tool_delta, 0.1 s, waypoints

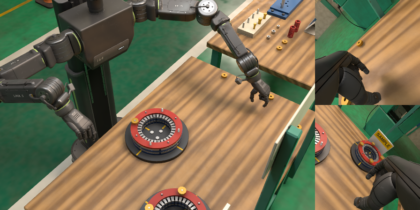R -251 933 749, 0 100 0, 86 0 -50, 27, tips 13 12 104, 13 67 105, 5 36 62, -9 34 55, -18 33 50. L 442 1130 1089, 0 100 0, -81 0 58, 28, tips 13 -12 104, 13 -67 105, 5 -37 63, -8 -34 56, -18 -33 50. Base. Camera 1172, -1 72 69, 100 1 0

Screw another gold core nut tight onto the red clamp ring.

R499503502500499498501t500500500i500500500m500500499r500500499l500500500 L500497502500500500499t500500500i500500500m500500500r500500500l500500500 B557507500
